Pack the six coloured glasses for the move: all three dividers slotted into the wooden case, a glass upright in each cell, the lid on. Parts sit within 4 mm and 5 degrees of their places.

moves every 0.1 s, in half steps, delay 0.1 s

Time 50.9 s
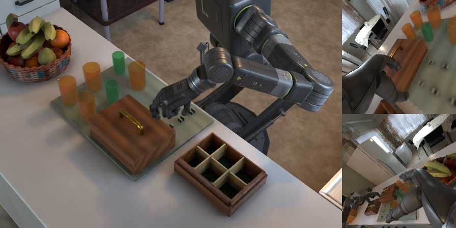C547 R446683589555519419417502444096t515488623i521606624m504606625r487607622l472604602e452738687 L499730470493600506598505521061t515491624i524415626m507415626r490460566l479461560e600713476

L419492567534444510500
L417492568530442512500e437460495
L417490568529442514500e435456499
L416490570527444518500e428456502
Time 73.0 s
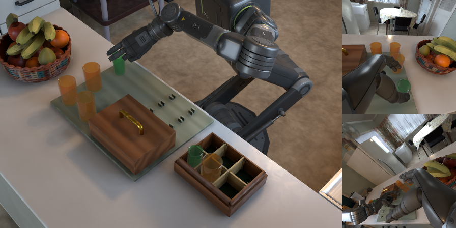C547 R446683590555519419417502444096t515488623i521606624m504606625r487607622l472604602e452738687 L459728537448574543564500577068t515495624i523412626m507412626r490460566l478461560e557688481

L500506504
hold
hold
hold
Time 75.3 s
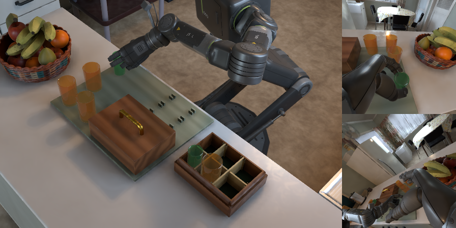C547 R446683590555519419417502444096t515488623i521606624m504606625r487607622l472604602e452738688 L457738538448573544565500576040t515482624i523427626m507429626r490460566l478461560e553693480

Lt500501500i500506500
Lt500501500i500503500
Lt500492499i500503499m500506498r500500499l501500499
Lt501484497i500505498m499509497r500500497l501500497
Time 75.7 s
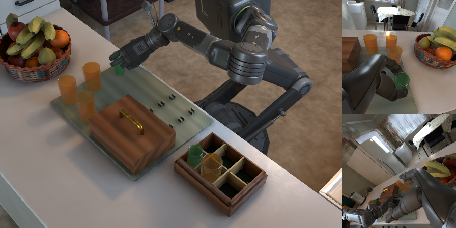C547 R446683590555519419417502444096t515488623i521606624m504606625r487607622l472604602e452738688 L457738539448573544565500576038t515484625i524431626m507430626r490460566l478461560e553693480

hold
L502488499i499505499r500500497l501500497
L502470499t501487498m500508498r500500497l501499497e509480505
L514450484500496500500i499506499
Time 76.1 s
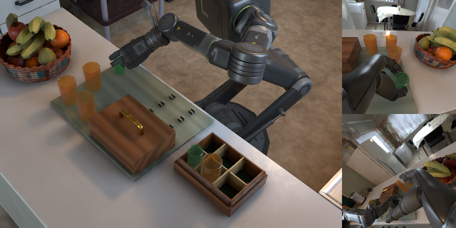C547 R446683590555519419417502444096t515488623i521606624m504606625r487607622l472604602e452738688 L457737538448573544565500576035t515481624i524431625m506430626r490460563l479461556e553693480

L535442463500490500500r500500497l500500498
L555448439500484500500t501485497m500509497r500499497l500500498
L568460426500480500500t501483497i499507499m500510497l500500498
L573472417500478500500t501481496i499508498r500499498l500499498e597524484
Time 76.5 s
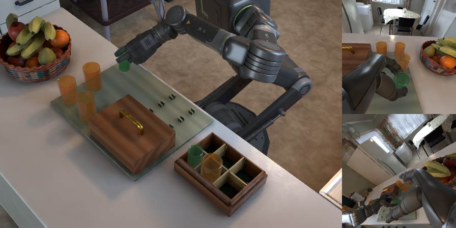C547 R446683590555519419417501444096t515488623i521606624m504606625r487607622l472604602e452738688 L465727530445573540559500581035t515481624i524431625m506431626r490460559l479460553e562690479

L575478416500476500500r500499498e597530488
L574482415500474500500l500499499e594538492
L575482416500472500500r500499499l500499499
L575482416500472500500
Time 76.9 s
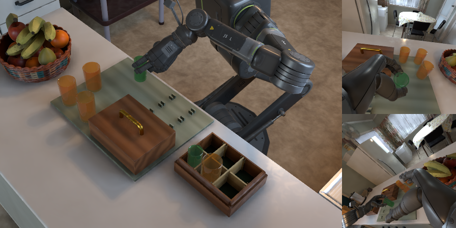C547 R446683590555519419417502444096t515488623i521606624m504606625r487607622l472604602e452738688 L479723512438573530544500590035t515481624i524432625m507431626r490459557l478459552e582696476

L575480416497470499500
L575480416497470499500m499510496r499499499
L573480417499472498500
L575482416500472500500
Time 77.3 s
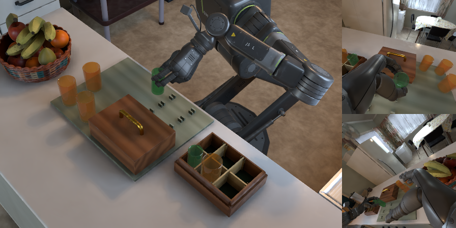C547 R446683590555519419417502444096t515488623i521606624m504606625r487607622l472604602e452738687 L494720495434573517525500597035t515481624i523432625m506431626r490458556l478459551e597707476

L573482417500472500500
L573480417500470500500
L571480418499470498500
L573480417497472499500
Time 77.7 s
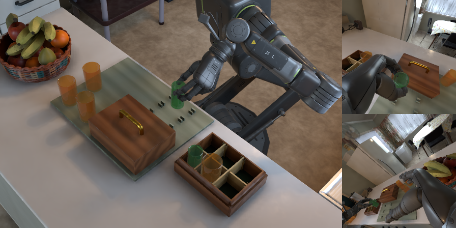C547 R446683590555519419417502444096t515488623i521606624m504606625r487607622l472604602e452738687 L509716477432573504505500600035t515481624i523432625m506431625r489458556l478459551e608718479

L572480415498474501500
L572480415500476500500
L571484418499476498500
L560494432499480498500
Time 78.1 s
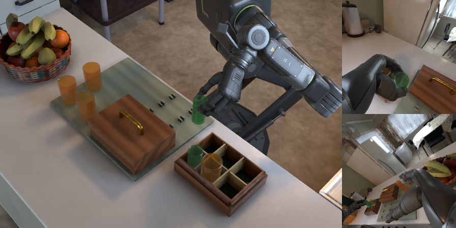C547 R446683590555519419417502444096t515488623i521606624m504606625r487607622l472604602e452738687 L523713460432573492488500599035t515481624i523432625m506431625r489458556l478459551e615726483

L541508453500486500500
L523512475
L509508491
hold
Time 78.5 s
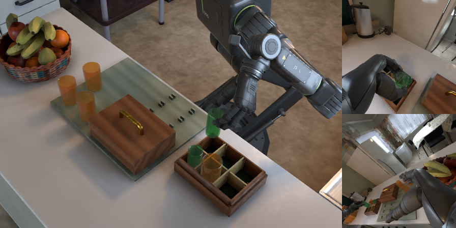C547 R446683590555519419417502444096t515488623i521606624m504606625r487607622l472604602e452738687 L531715450433573487480500598035t515481624i523432625m506431625r489458556l478459551e619730486

hold
hold
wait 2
L498496505
hold
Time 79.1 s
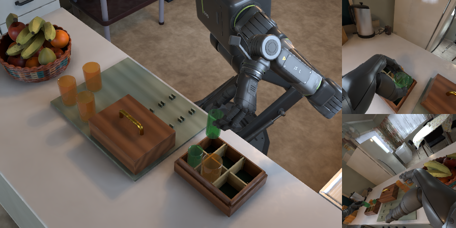C547 R446683590555519419417502444096t515488623i521606624m504606625r487607622l472604602e452738687 L531715450433573486480500598035t515481624i523432625m506431625r489458556l478459551e619731486

hold
hold
L500510500501498497500
L499526498503498496500
L499546498503500496500
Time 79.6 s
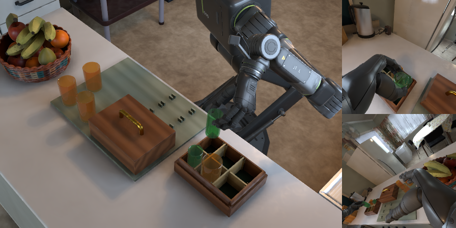C547 R446683590555519419417502444096t515488623i521606624m504606625r487607622l472604602e452738687 L531715451434574486480500598035t515481624i523432625m506431625r489458556l478459551e619730486

L500558500e518530518
L501564502
L501562502
L501558502
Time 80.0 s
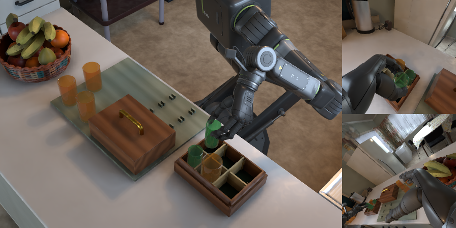C547 R446683590555519419417502444096t515488623i521606624m504606625r487607622l472604602e452738687 L531727450435575487480499598035t515481624i523432625m506431625r489458556l478459551e622735489

L501552502
L499536503
L501524502
hold
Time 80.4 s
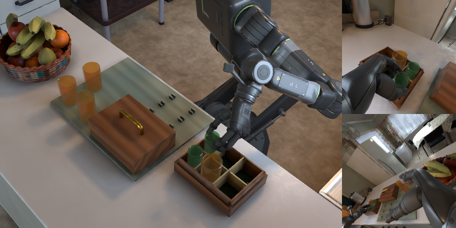C547 R446683590555519419417502444096t515488623i521606624m504606625r487607622l472604602e452738687 L531738450435575487480499598035t515481624i523432625m506431625r489458556l478459551e626738493

L501502502
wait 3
Lt500486498i499506499m500507498
L501496502t500495499i500502499m500503499
Lt500501500i500499500m500499500
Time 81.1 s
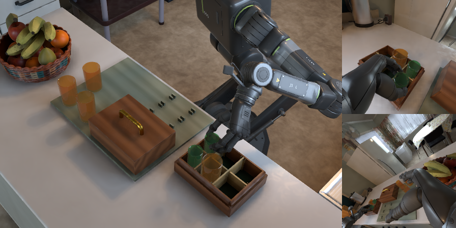C547 R446683590555519419417502444096t515488623i521606624m504606625r487607622l472604602e452738687 L531739450435575487480499598035t515481624i523432625m506431626r489458556l478459551e627739494

L499494503t500501500i500499500m500499500
L499492503t500501500i500498500m500498500
L499486503t500502500i500498500m500498500e493504495
L501474502t500505500i500493500m500493500r500501501l500501501
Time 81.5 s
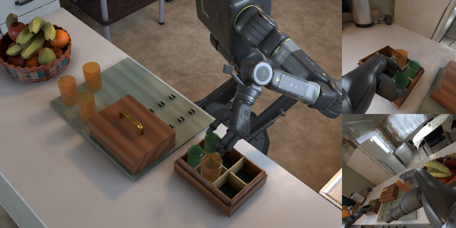C547 R446683590555519419417502444096t515488623i521606624m504606625r487607622l472604602e452738687 L531738450435575487480499598039t515483624i524429625m506429626r489458556l478459551e627738493

L496458504t500510500i500488500m500488500r501503503l501502503
L472450520498506501500t500513500i500484500m500484500r500501506l501502505
L444452541499512503500t500512500i500485500m500486500r500501505
L422466559499516503500t500506500i500491500
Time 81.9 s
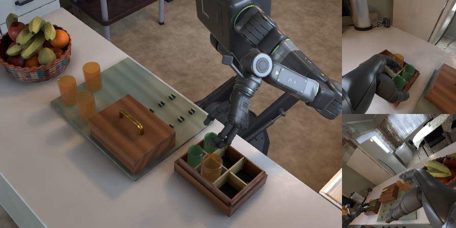C547 R447683590555519419417501444096t515488623i521606624m504606625r487607622l472604602e452738687 L528731453434574488482499598065t515494625i524415626m506414626r490460561l479461555e623736490

L412480566499518503500r500500502l500500502
L409490569500522504500r500500502
L411494568500522504500r500500502l500500502
L413494568500524504500r500500502
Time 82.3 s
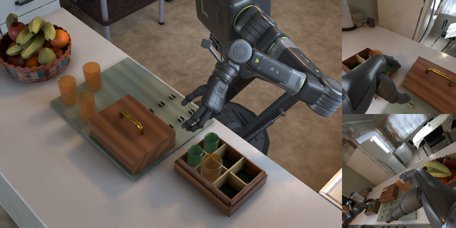C547 R446683590555519419417502444096t515488623i521606624m504606625r487607622l472604602e452738687 L510727466431573497495499600075t515498625i524409625m506408626r490460564l478461557e614725482

L413496568500524504500r500500502l501500502
L411494568500526504500
L410494567500524504500e431444483
L410494567501526506500e427446487
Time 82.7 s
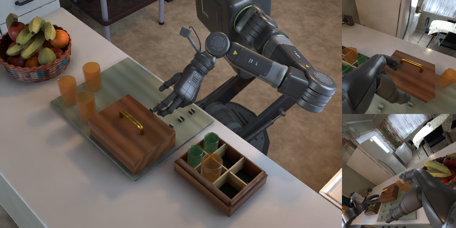C547 R446683590555519419417502444096t515488623i521606624m504606625r487607622l472604602e452738687 L491726480430571509512500599075t515498625i524409625m506408626r490460566l479461559e602715477

L412494566501526506500e427448492
L411496568503526505500
L413492568501524506500
L410494567500524504500
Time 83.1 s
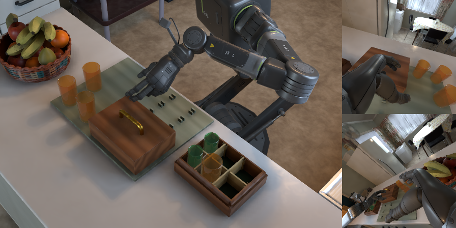C547 R446683590555519419417502444096t515488623i521606624m504606625r487607622l472604602e452738687 L473726493431569522529499596075t515498625i524409625m506408626r490460566l479461559e587704475

L410492567500524504500e416464506
L410494567502524504500e412466512
L412494566503520505500e414472516
L414494565503520505500
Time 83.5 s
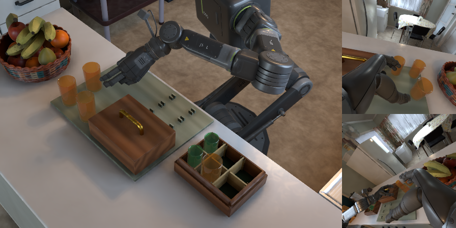C547 R446683590555519419417502444096t515488623i521606624m504606625r487607622l472604602e452738687 L454725507434567534545499589075t515498625i524409625m506408626r490460566l479461559e569697476

L419502562502518504500
L438510546500514504500
L461518530
L484512512501502502500
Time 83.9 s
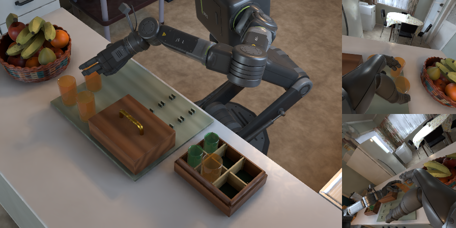C547 R446683590555519419417502444096t515488623i521606624m504606625r487607622l472604602e452738687 L439727519437565542555500584075t515498625i524409625m506408626r490460566l479461559e552694479

hold
hold
L504498498
hold
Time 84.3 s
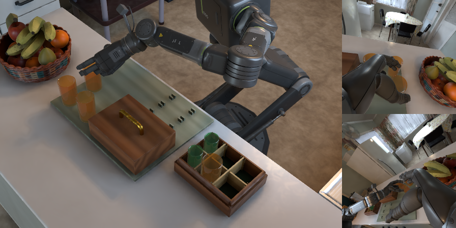C547 R446683590555519419417501444096t515488623i521606624m504606625r487607622l472604602e452738687 L438728520436565542555500584075t515498625i524409625m506408626r490460566l479461559e550695480

hold
hold
L505498497
hold
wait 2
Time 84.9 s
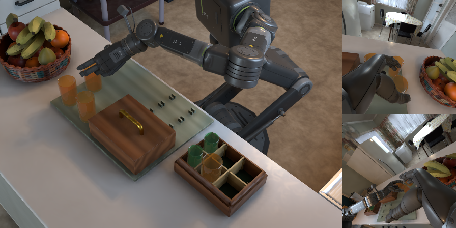C547 R446683590555519419417502444096t515488623i521606624m504606625r487607622l472604602e452738687 L438728519436565542555500584075t515498625i524409625m506408626r490460566l479461559e550696480

L501510502t500498500i500502500m500502500
L501522502498502501500t500496500i500505500m500505500
L503532501t500496500e496512497
L502532499t500496500i500505500m500505500e500510496
L503526501501500502500t500496500i500505500m500505500
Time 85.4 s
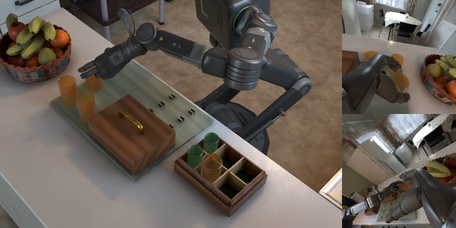C547 R446683590555519419417502444096t515488623i521606624m504606625r487607622l472604602e452738687 L438732519437565542556500583068t515495625i524413625m506412626r490460566l479461559e550697479

L503522501t500496500i500505500m500505500
L503512501t500496500i500505500m500505500
Lt500496500i500505500m500506499
Lt500496500i500505500m500506499
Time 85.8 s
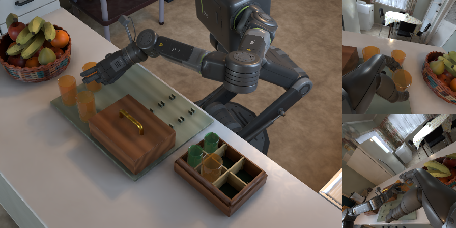C547 R446683590555519419417502444096t515488623i521606624m504606625r487607622l472604602e452738688 L438737519436564542556500583058t515491625i524419625m506418626r490460566l479461559e549700479

Lt500496500i500505500m500506500
Lt500501500i500501500m501500500
Lt500493499i500502499m500502499r500500499l500500499
Lt501486498i499505499m500505498r500500497l500500498
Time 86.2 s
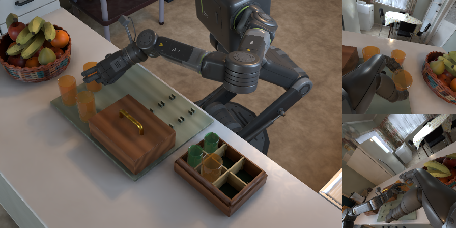C547 R446683590555519419417502444096t515488623i521606624m504606625r487607622l472604602e452738688 L438737519436564542556501583052t515489625i524422626m506423626r490460566l479461559e549700479

Lt501482498i499508499m500508498l500500497
Lr500500497
L502488499t501483498i499511499m500510498r500500497l501499497
L502470499r500500497
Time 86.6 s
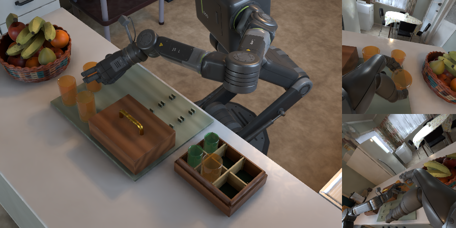C547 R446683590555519419417502444096t515488623i521606624m504606625r487607622l472604602e452738688 L438737520436564542556500583049t515486624i524422625m506422625r490460563l479461557e549700479

L505444497500498500500i499510499r500500497l501499498
L513418494500496500500t502482498r500499497l500500498e515460508
L532412480500492500500e533462504
L557426461500488500500r500499498l500500498e561476492
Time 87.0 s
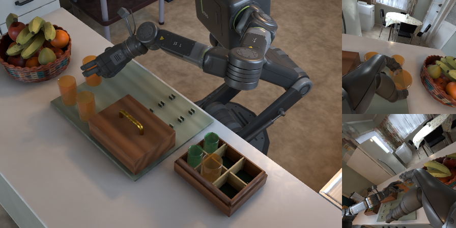C547 R446683590555519419417502444096t515488623i521606624m504606625r487607622l472604602e452738688 L439728519436564542555500584049t515487624i524423625m506423625r490460559l479460554e551695480

L577452444500486500500e579498483
L588470434500486500500e592516479
L593482432500486500500r500499499l500499499e596526482
L592490433500484500500e596532486
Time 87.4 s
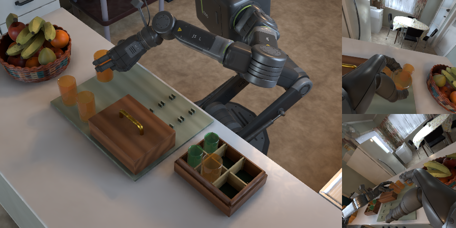C547 R446683590555519419417501444096t515488623i521606624m504606625r487607622l472604602e452738688 L452716509432564535546500589049t515487624i523424626m506423625r490459558l479460552e566694477

L592490433500484500500
L592494433500484500500r499499499l500499499
L592490433500484500500
L590490433499484498500
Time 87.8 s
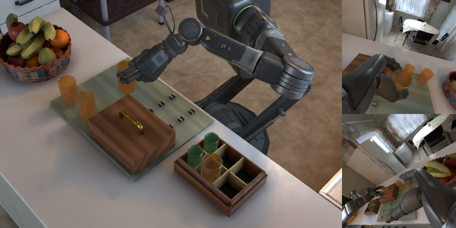C547 R446683590555519419417502444096t515488623i521606624m504606625r487607622l472604602e452738687 L471715494428564528536500593049t515487624i523424626m506423625r490458557l478459551e586702475

L592490434499482498500
L592490434498482501500
L591490435500482500500
L592490433500484500500
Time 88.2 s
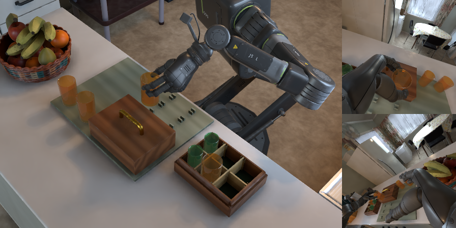C547 R446683590555519419417502444096t515488623i521606624m504606625r487607622l472604602e452738687 L489714480426564519525501597049t515487624i523424626m506423625r490458556l478458551e602713477

L590488433500484500500
L590490433500484500500e549556527
L589490436499484498500e541554524
L591490435499484498500e532550524
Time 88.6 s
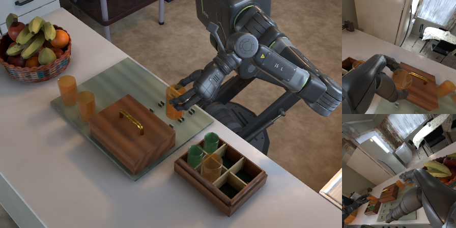C547 R446683590555519419417502444096t515488623i521606624m504606625r487607622l472604602e452738687 L507712466424564510514500599049t515487625i523424626m506423625r490458556l478458551e614725482

L590490433499484498500e529548523
L590490433500484500500
L589494436500484500500
L587494437500486500500e531522527
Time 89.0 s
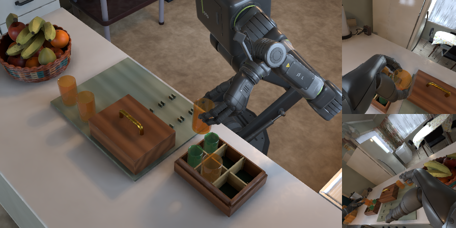C547 R446683590555519419417502444096t515488623i521606624m504606625r487607622l472604602e452738687 L526711452424564502503500600049t515487625i523424626m506423625r490458556l478458551e620734487

L575502445498488501500e526520525
L553512463
L527516482500496500500
hold
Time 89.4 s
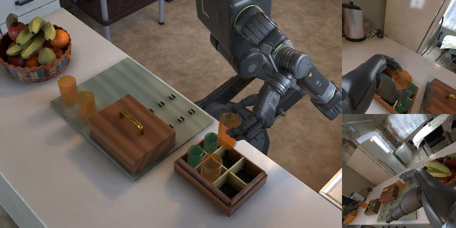C547 R447683590555519419417501444096t515488623i521606624m504606625r487607622l472604602e452738687 L541712441423564496495500600049t515487625i523424626m506423625r490458556l478458551e625739492

L500500500
hold
hold
hold
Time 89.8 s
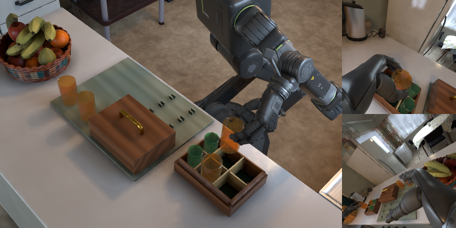C547 R446683590555519419417501444096t515488623i521606624m504606625r487607622l472604602e452738687 L542713439423564496494500600049t515487625i523424626m506423625r490458556l478458551e625740493

hold
L498496505
hold
hold
L499496503
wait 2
L498510501501500497500
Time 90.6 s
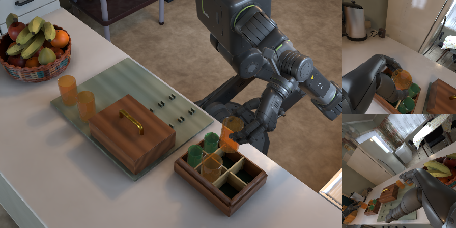C547 R446683590555519419417502444096t515488623i521606624m504606625r487607622l472604602e452738687 L542713440423564496494500600049t515487625i523424626m506423625r490458556l478458551e625740493

L497524499503500496500
L500544500
L501556502e517530525
L501564502e520534531
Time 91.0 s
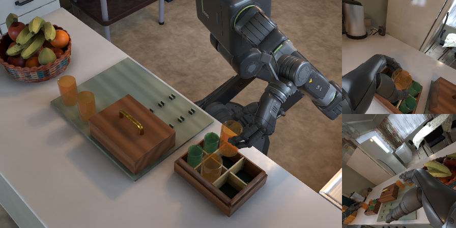C547 R446683590555519419417502444096t515488623i521606624m504606625r487607622l472604602e452738687 L541718439425566496494499600049t515487625i523424626m506423625r490458556l478458551e627741494

L499562503e517532530
L499558503e516526528
L499550503e512524523
L501536502
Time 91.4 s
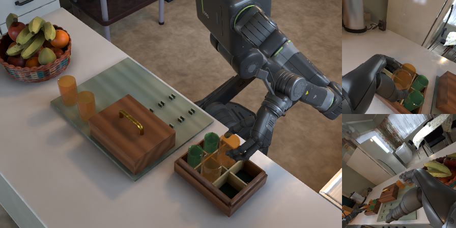C547 R446683590555519419417501444096t515488623i521606624m504606625r487607622l472604602e452738687 L541732439424565496494499600049t515487625i523424626m506423625r490458556l478458551e630747500

L501520502
L501510502
hold
hold
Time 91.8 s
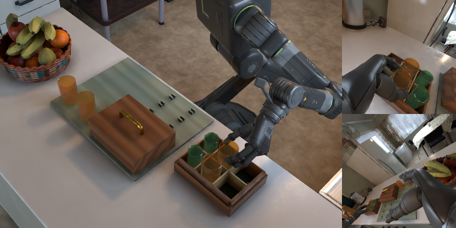C547 R446683590555519419417501444096t515488623i521606624m504606625r487607622l472604602e452738687 L541738439424565496494499600049t515487625i523424626m506423625r490458556l478458551e632750503

Lt501486498i500506499m499507499
L499496503t500495500i500502500m500502500
L499494503t500501500i500499500m500499500
L499492503t500501500i500499500
L501490502t500502500i500498500m500498500
L501488502t500502500i500498500m500498500
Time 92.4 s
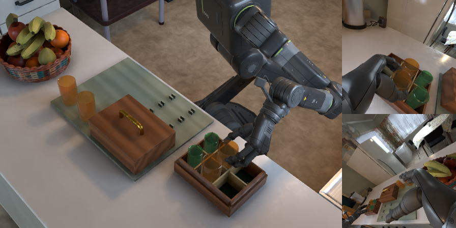C547 R446683590555519419417502444096t515488623i521606624m504606625r487607622l472604602e452738687 L541737440424565496494499600052t515489625i524422626m506422625r490458556l478458551e631750503

L499474503t500505500i500493500m500494500r500501501l500501501
L495456503t500509500i500489500m500489500r501503503
L482434509499502498500i500489500m500489500r500502506l501502505
L461424517499506498500l501501504e470458452
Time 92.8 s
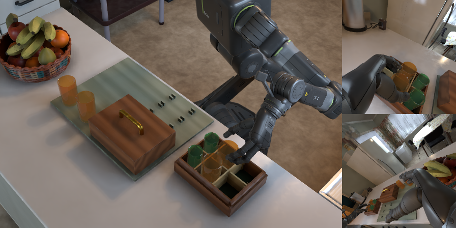C547 R447683590555519419417501444096t515488623i521606624m504606625r487607622l472604602e452738687 L541731440424565496494499600068t515496625i524412626m506413625r490460558l478459552e631747500

L433438531499510498500t500501500r500500503l501501506e461452448
L409464541501510497500r500500502e460448451
L396488547500512496500r500500502l500501504e460444455
L393498550500512496500r500500502l500500502
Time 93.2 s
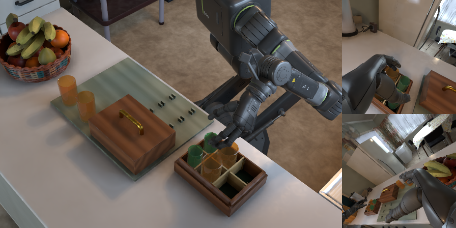C547 R446683590555519419417502444096t515488623i521606624m504606625r487607622l472604602e452738687 L526721446426567501500499600075t515498625i524408626m506409625r490460563l479461558e624738491

L395502550498512496500r500500502
L395500550499512498500r500500502
L393502550499514498500
L394502548500514496500
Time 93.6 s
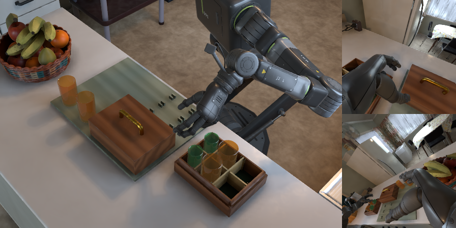C547 R446683590555519419417502444096t515488623i521606624m504606625r487607622l472604602e452738687 L505721456428569507509499600075t515498625i524408626m506409625r490460565l478461560e614726482

L394502548500514496500
L394500548498514496500e419438475
L397500549499514498500e418438483
L397500549499514498500e412440488
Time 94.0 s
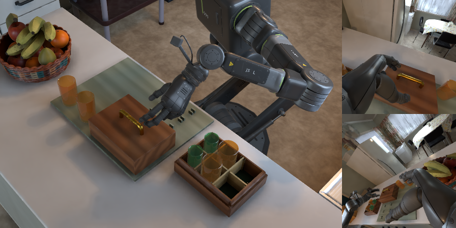C547 R446683589555519419417502444096t515488623i521606624m504606625r487607622l472604602e452738687 L483722465431571514519499598075t515498625i524408626m506409625r490460566l478461560e599713476

L399500548498512496500e405446493
L397500549498512496500e403452499
L395500550497512499500e400458505
L395502550497512499500e396466511
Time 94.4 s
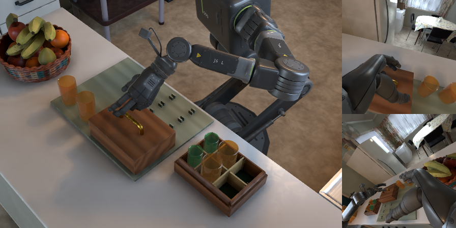C547 R446683590555519419417502444096t515488623i521606624m504606625r487607622l472604602e452738687 L462723475434573520528499596075t515498625i524408626m506409625r490460566l478461560e580701474

L399502548499510498500e397470517
L404506545499510498500
L429514533499506498500
L457522521498504501500
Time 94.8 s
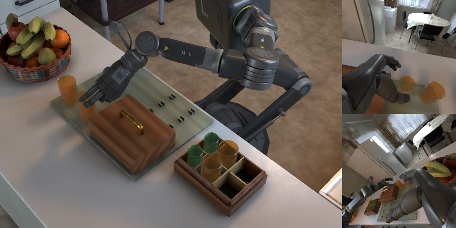C547 R446683590555519419417502444096t515488623i521606624m504606625r487607622l472604602e452738687 L441725485438574524535499594075t515498625i524408626m506409625r490460566l478461560e559695477

L482516509
hold
L503498501500500500500
hold
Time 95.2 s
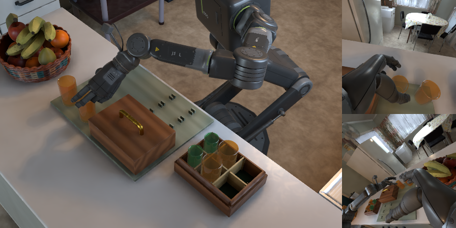C547 R446683590555519419417502444096t515488623i521606624m504606625r487607622l472604602e452738688 L437728486437574524536500593075t515498625i524408626m506409625r490460566l478461560e553696479

hold
L504510498t500496500i500504500m500505500
L505522497
L504532500m500505500
